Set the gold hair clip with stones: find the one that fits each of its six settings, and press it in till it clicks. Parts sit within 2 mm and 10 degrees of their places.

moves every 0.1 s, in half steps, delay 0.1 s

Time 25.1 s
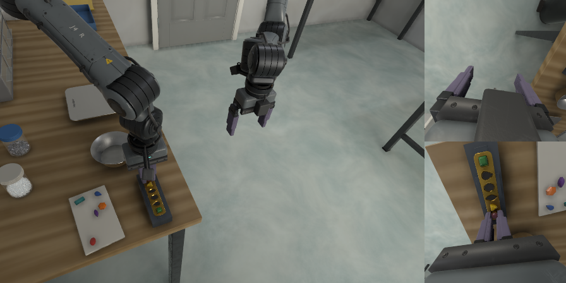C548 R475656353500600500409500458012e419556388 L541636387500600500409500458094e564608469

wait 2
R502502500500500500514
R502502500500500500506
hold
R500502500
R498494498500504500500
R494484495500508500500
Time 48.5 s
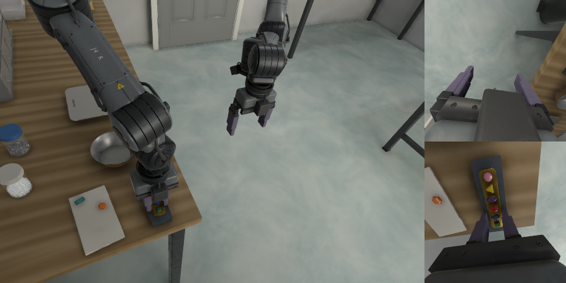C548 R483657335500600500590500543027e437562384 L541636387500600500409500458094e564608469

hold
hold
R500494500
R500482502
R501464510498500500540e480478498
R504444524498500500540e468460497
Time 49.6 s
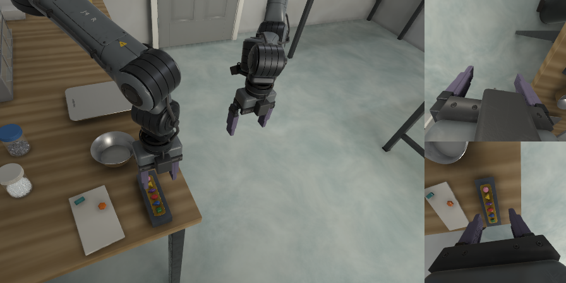C548 R485640344500600500590500543063e428549383 L541636387500600500409500458094e564607469

R500494504500500500500
hold
hold
hold
hold
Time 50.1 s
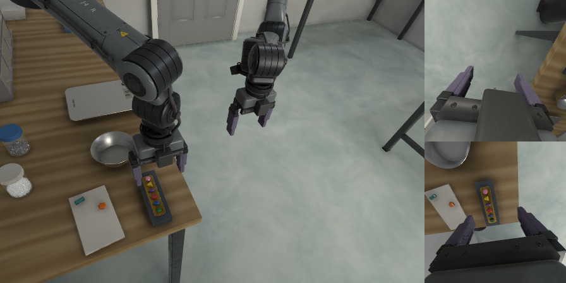C548 R485639345500600500590500543094e427548383 L541636387500600500409500458094e564608469

hold
hold
hold
hold
hold
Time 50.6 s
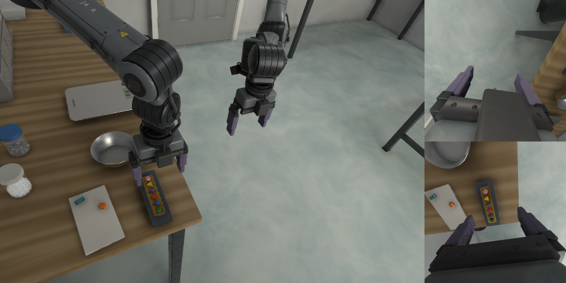C548 R485639345500600500590500543094e427548383 L541636387500600500409500458094e564608469

done
